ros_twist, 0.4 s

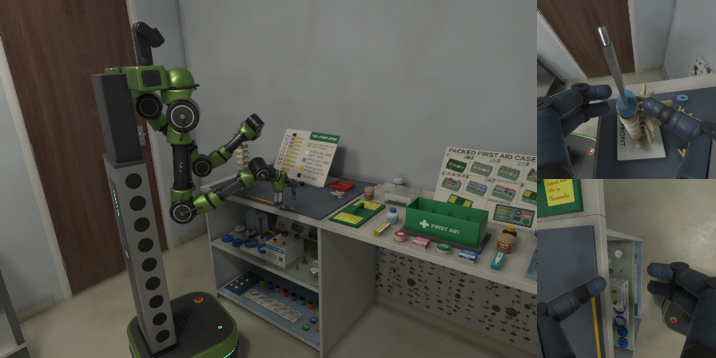R 462 -347 898, 34 -16 -93, -91 -32 -28, 45, tips 0 -31 129, 12 31 131, -12 31 131. L 553 242 1072, -25 84 -48, 96 16 -23, 34, tips 0 26 129, 12 -24 130, -12 -26 131. Base. Camera -383 -1523 1507, 50 80 -32, 83 -55 -6

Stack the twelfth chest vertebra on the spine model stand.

right_twist: {linear: {x: 0.011, y: -0.008, z: 0.069}, angular: {x: -0.06, y: -0.14, z: 0.00}}
right_gripper: {position: 0.045}
right_thumb: {thumb_x: 0.000, thumb_y: 0.000, thumb_z: 0.000}
right_index: {index_x: 0.000, index_y: 0.000, index_z: 0.000}
right_middle: {middle_x: 0.000, middle_y: 0.000, middle_z: 0.000}
left_twist: {linear: {x: -0.045, y: 0.107, z: 0.097}, angular: {x: -0.13, y: -0.55, z: 0.28}}
left_gripper: {position: 0.036}
left_thumb: {thumb_x: 0.000, thumb_y: 0.000, thumb_z: 0.000}
left_index: {index_x: 0.000, index_y: -0.001, index_z: 0.003}
left_middle: {middle_x: 0.000, middle_y: 0.001, middle_z: -0.002}
cmd_vel: {linear: {x: 0.000, y: 0.000}, angular: {z: 0.000}}
